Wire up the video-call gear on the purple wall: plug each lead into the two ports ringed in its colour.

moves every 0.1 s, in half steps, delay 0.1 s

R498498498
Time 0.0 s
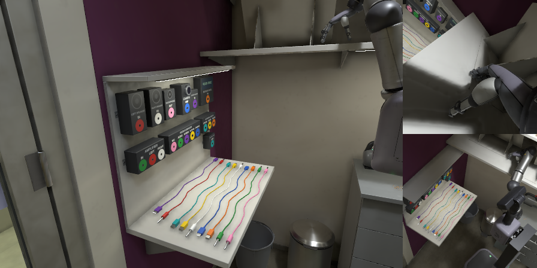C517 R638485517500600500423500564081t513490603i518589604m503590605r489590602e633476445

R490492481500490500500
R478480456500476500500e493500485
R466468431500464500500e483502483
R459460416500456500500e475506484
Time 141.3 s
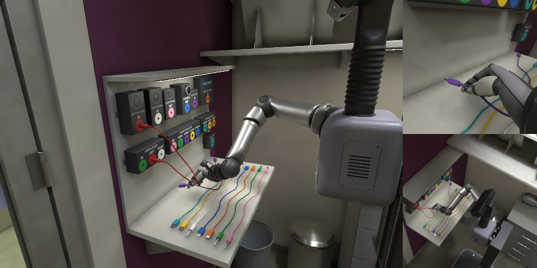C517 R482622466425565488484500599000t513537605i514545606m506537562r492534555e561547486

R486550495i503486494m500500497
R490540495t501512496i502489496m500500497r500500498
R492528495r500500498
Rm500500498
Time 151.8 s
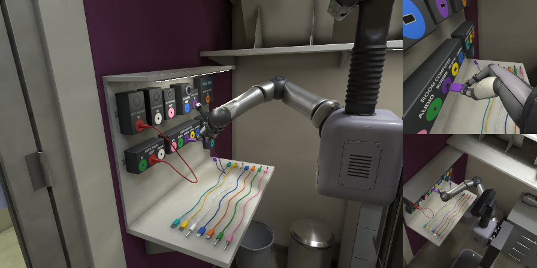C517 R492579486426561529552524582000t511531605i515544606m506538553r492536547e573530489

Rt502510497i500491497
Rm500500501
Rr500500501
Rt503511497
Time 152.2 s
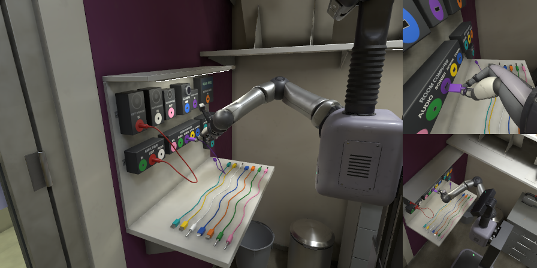C517 R492579485423556531552526582000t510531605i514544606m506538553r492536547e573530490

hold
hold
R502496496494506501500
R502494496488512503500
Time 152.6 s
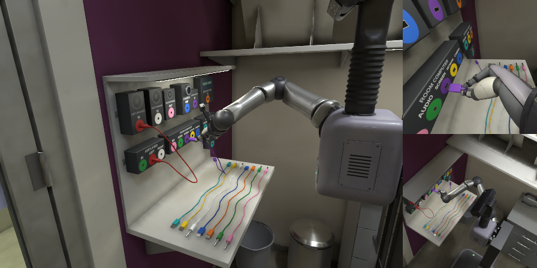C517 R492579485423555531552526582000t510530605i514544606m506538554r492536548e573530490

R502492496482516504500
R502492496480516502500
R500494498484512503500
R496498500
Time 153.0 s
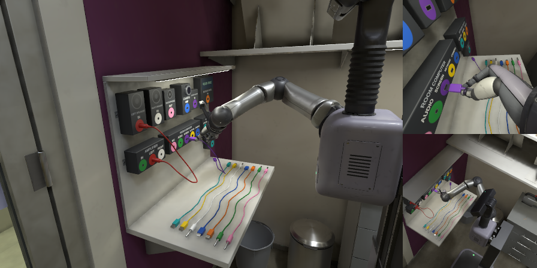C517 R493578485424557532557534575000t510530605i514544606m506538554r492536548e573530490

R494502501
R492506503
R492506503
R494506503
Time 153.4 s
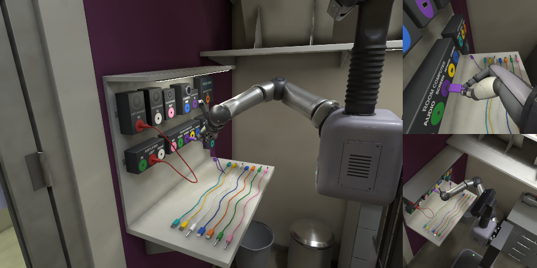C517 R492578486425557532558537572000t510530605i514544606m506538554r492536548e573531490

hold
R496498500
R498496498
hold
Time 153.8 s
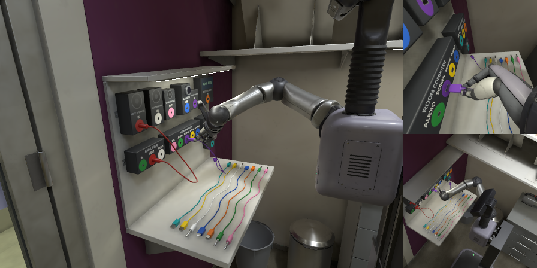C517 R491579486425558532558537572000t510530605i514544606m506538554r492536548e573531489

Ri502490497m500500501
Ri501491497
Rt503512497i501490497
Rt504513496i502489496m500500499
